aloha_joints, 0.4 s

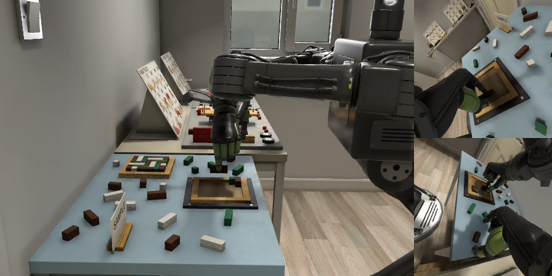R joints 60 86 -68 126 104 -52 -36, 344 -263 75, 0 0 -100, 38 92 0, 44, tips 15 6 124, 15 87 125, 6 43 74, -10 40 66, -21 39 59. L joints 91 -13 -103 74 -83 115 2, 388 -51 62, -1 0 -100, 10 -99 0, 5, tips 15 -31 124, 16 -57 126, 7 -45 63, -10 -42 56, -22 -41 51. Torso joints 320. Base. Camera 318 911 419, 10 -95 -28, -99 -11 1
[1.589, -0.224, -1.797, 1.292, -1.456, 2.000, 0.040, 0.05, 0.015, -0.031, 0.124, 0.016, -0.057, 0.126, 0.007, -0.045, 0.063, -0.010, -0.042, 0.056, -0.022, -0.041, 0.051, 1.041, 1.499, -1.194, 2.193, 1.813, -0.912, -0.624, 0.46, 0.015, 0.006, 0.124, 0.015, 0.087, 0.125, 0.006, 0.043, 0.074, -0.010, 0.040, 0.066, -0.021, 0.039, 0.059, 0.320, 0.000, 0.000, 0.000]

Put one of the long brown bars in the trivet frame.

[1.545, -0.222, -1.782, 1.285, -1.507, 2.010, 0.038, 0.00, 0.016, -0.042, 0.121, 0.018, -0.047, 0.122, 0.007, -0.045, 0.063, -0.011, -0.043, 0.056, -0.021, -0.041, 0.051, 1.057, 1.500, -1.218, 2.192, 1.812, -0.906, -0.627, 0.46, 0.015, 0.006, 0.124, 0.015, 0.088, 0.125, 0.006, 0.044, 0.074, -0.010, 0.041, 0.065, -0.021, 0.039, 0.059, 0.322, 0.000, 0.000, 0.000]
